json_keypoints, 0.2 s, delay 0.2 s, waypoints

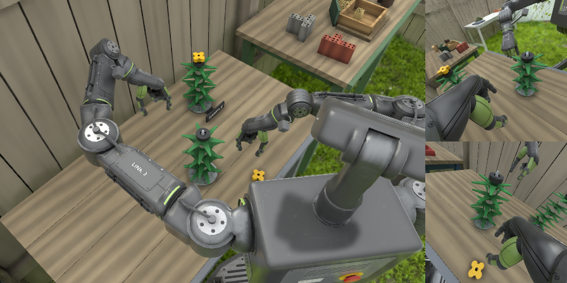R 378 52 879, -29 13 -95, 48 88 -2, 27, tips 15 18 124, 15 76 125, 6 43 74, -10 40 66, -21 39 60. L 502 333 968, -35 -8 -94, -23 97 1, 38, tips 15 -10 124, 15 -84 126, 6 -43 74, -10 -40 66, -21 -39 59. Base. Camera -206 264 1730, 59 -9 -80, -12 -99 2
{"right": {"points": [412.1, 36.0, 993.2, 366.7, 31.5, 879.8, 389.1, 72.8, 878.9], "thumb": [15.1, 17.8, 124.4], "index": [15.2, 76.2, 125.5], "middle": [6.2, 43.3, 74.4], "ring": [-9.9, 40.2, 66.2], "little": [-21.2, 39.1, 59.7]}, "left": {"points": [543.7, 341.9, 1080.1, 495.6, 361.2, 968.0, 508.9, 304.4, 967.7], "thumb": [14.7, -10.3, 124.3], "index": [14.7, -83.9, 125.7], "middle": [6.4, -43.5, 74.2], "ring": [-9.8, -40.5, 66.0], "little": [-21.5, -39.0, 59.2]}, "base": [0.0, 0.0, 0.000]}

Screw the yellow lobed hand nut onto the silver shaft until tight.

{"right": {"points": [388.4, 2.4, 930.8, 337.4, -4.3, 819.9, 353.7, 39.6, 819.6], "thumb": [15.0, 17.9, 124.5], "index": [15.1, 76.3, 125.1], "middle": [6.2, 43.4, 74.7], "ring": [-9.9, 40.3, 66.7], "little": [-20.6, 39.1, 59.8]}, "left": {"points": [544.1, 341.6, 1080.0, 495.9, 360.8, 967.9, 509.1, 303.8, 967.7], "thumb": [14.7, -10.6, 124.3], "index": [14.6, -83.7, 125.7], "middle": [6.4, -43.5, 74.3], "ring": [-9.9, -40.5, 65.4], "little": [-20.7, -39.5, 59.4]}, "base": [0.0, 0.1, 0.000]}
